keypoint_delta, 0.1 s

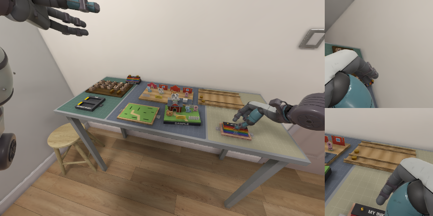R 360 406 406, -42 90 13, 28 -1 96, 15, tips 21 33 154, 23 83 155, 9 54 91. L -227 8 443, 72 21 66, 69 -33 -64, 119, tips 21 14 152, 30 -130 154, 6 -130 154. Base. Camera 454, 0 62 79, 100 0 0

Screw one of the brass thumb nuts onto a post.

R496488508507503495503502496t500500500i500500500m500500501 L500500500 B500500500
